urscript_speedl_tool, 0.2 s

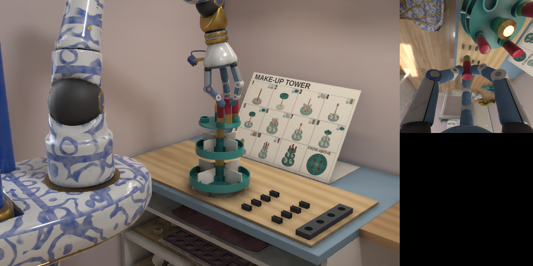R 69 332 1301, 17 98 -12, 91 -11 41, 14, tips 0 -14 146, 14 8 146, -12 7 146. Camera 626, 0 31 95, 100 0 0

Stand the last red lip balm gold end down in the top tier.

speedl(in_tool([0.168, -0.084, -0.119, 0.06, -0.04, 0.21]), a=5)
rq_move(254)
set_thumb([0.000, -0.006, 0.001])
set_index([0.000, 0.000, 0.000])
set_middle([0.000, 0.000, 0.000])
